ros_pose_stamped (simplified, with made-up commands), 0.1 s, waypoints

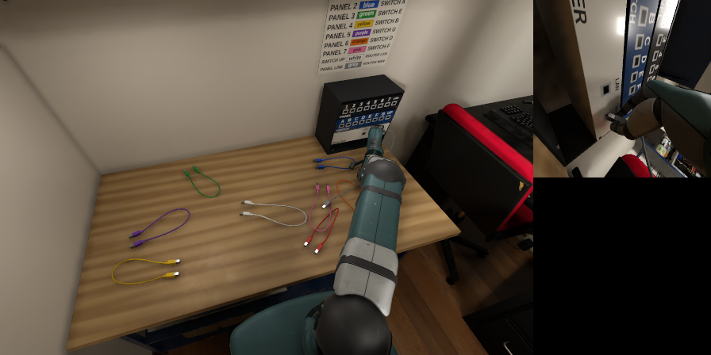R 704 -522 900, 57 -78 -25, 45 5 89, 1, tips 16 35 124, 16 57 126, 7 45 64. Base. Head -15 49. Camera 15 153 1562, 64 -17 -75, -26 -97 0
pose: {position: {x: 0.7038, y: -0.5221, z: 0.9004}, orientation: {x: 0.686, y: 0.393, z: 0.070, w: 0.608}}
gripper: {position: 0.0009}
thumb: {thumb_x: 0.0156, thumb_y: 0.0351, thumb_z: 0.1239}
index: {index_x: 0.0161, index_y: 0.0574, index_z: 0.1257}
middle: {middle_x: 0.0069, middle_y: 0.0446, middle_z: 0.0644}
base: {forward: 0.0000, left: 0.0000, turn_left: 0.000}
head: {pan: -0.259, tilt: 0.850}

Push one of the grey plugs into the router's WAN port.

pose: {position: {x: 0.7046, y: -0.5203, z: 0.8971}, orientation: {x: 0.691, y: 0.394, z: 0.070, w: 0.602}}
gripper: {position: 0.0002}
thumb: {thumb_x: 0.0171, thumb_y: 0.0464, thumb_z: 0.1205}
index: {index_x: 0.0181, index_y: 0.0463, index_z: 0.1225}
middle: {middle_x: 0.0069, middle_y: 0.0452, middle_z: 0.0633}
